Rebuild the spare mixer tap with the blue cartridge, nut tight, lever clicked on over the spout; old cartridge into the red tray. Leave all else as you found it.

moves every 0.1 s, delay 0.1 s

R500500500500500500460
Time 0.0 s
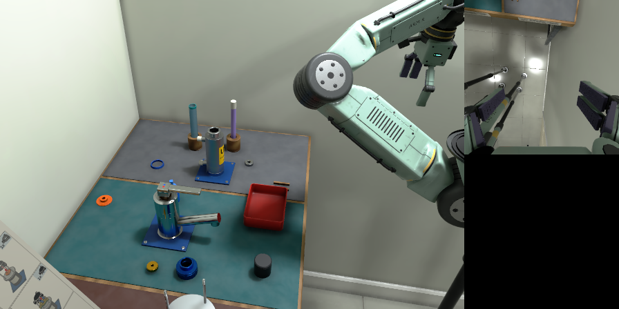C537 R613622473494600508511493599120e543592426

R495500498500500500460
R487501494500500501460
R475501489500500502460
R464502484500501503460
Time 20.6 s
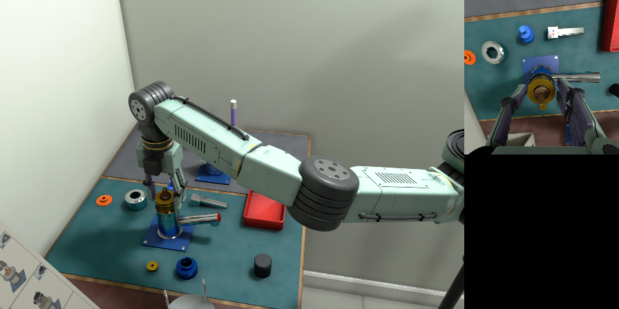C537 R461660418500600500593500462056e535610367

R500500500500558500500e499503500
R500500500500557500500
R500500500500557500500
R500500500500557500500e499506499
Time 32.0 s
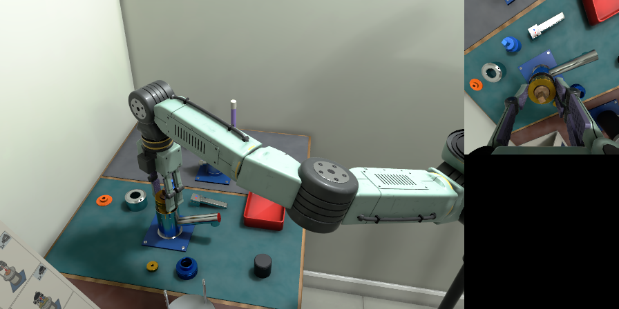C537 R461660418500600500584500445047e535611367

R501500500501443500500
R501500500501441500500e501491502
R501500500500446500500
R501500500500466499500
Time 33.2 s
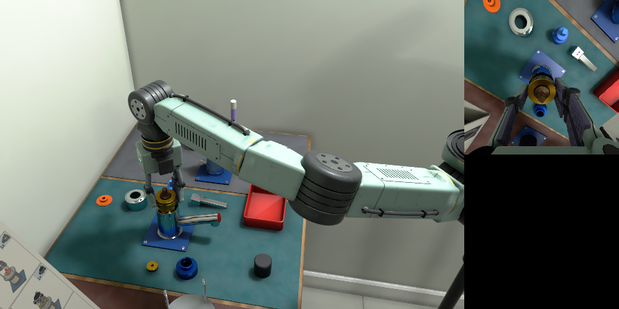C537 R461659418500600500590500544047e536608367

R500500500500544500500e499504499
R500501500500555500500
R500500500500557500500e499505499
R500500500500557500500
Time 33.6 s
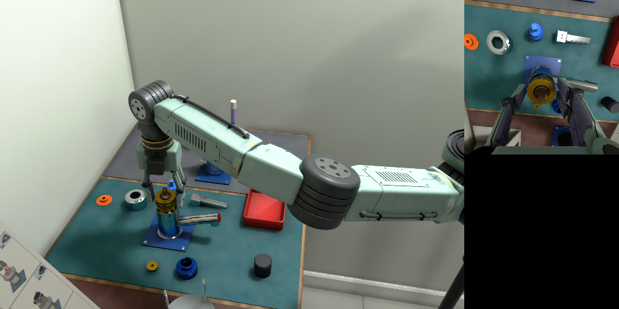C537 R461660418500600500598500482056e535609367

R500500500500558500500e498504500
R500500500500558500500
R500500500500558500500
R500500500500557500500e498505500
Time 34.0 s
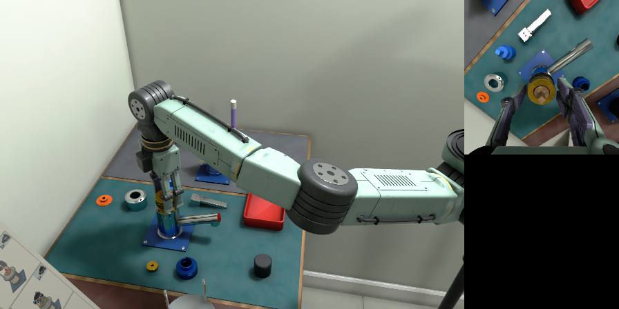C537 R461659418500600500553500415056e534612367

R500500500500557500500
R500499500500558500500e500502500
R500501500500557500500
R500501500500558500500
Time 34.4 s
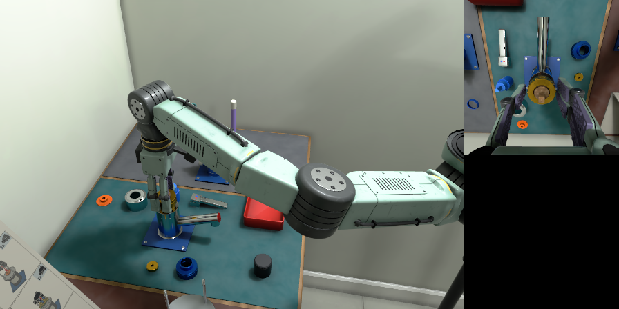C537 R461659418500600500474501404056e534614366

R500500501500559500500e499505500
R500500500500557501500
R500500500500557501500e500502499
R500500500500557500500
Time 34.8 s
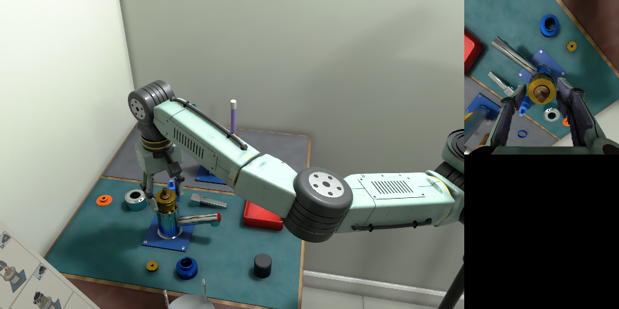C537 R461660418500600501411500455056e533616366

R500500500499558500500e499502501
R500500500500558500500
R500500500500559500500e500502500
R500500500500557500500
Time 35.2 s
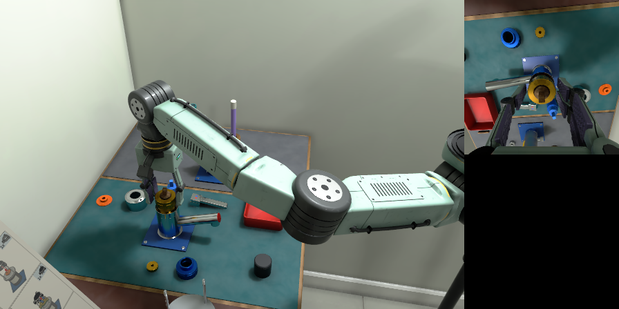C537 R461660418500600500407500536056e533618366

R500500500500558500500e500502500
R500500500500558500500
R500500500500557501500e500501499
R500500501500557501500
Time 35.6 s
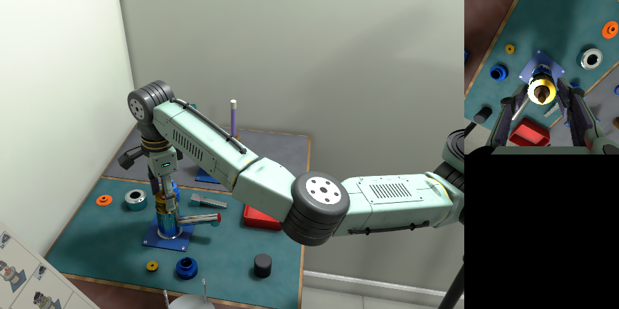C537 R461660418500600500464500593056e532619367

R500500500500554500500
R500500500500535500500
R500501500500514500500
R500500500
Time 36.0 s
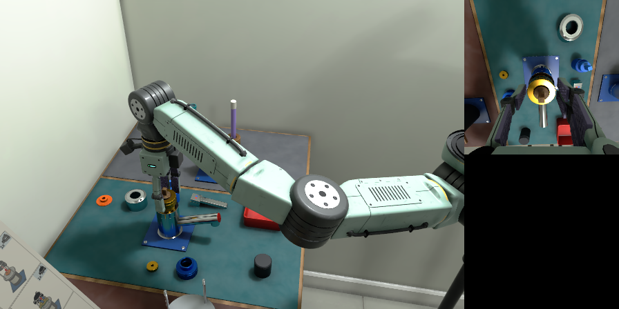C537 R461660418500600500525500597056e532620366

hold
R500500500500499500460
R500500500500499500460
R500500500500499500460
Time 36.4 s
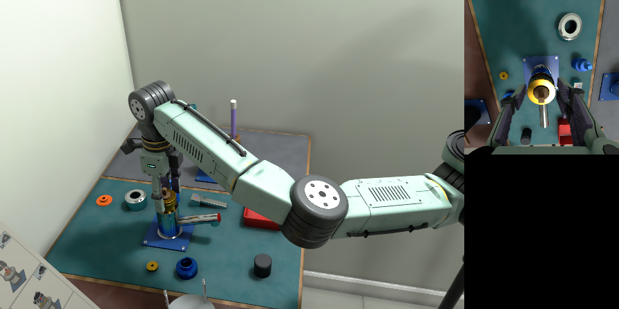C537 R461660418500600500525500597056e532620366

R500500500500499500460e500497500
R500500500500496500490e500497500
R500500500500479500490e501495500
R500500500500459500490
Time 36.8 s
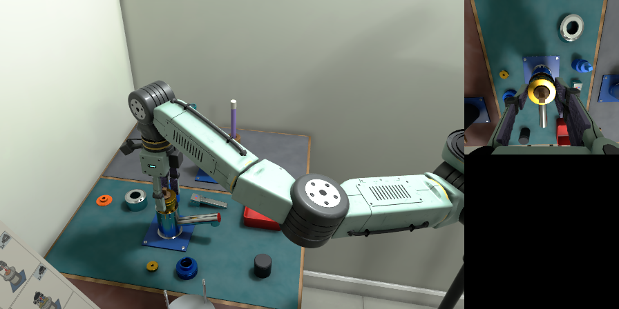C537 R461660418500600500520500598047e532620366

R500500500500449500500
R500500500500446500500e500498500
R500500500500446500500
R500500500500447500500e501496500
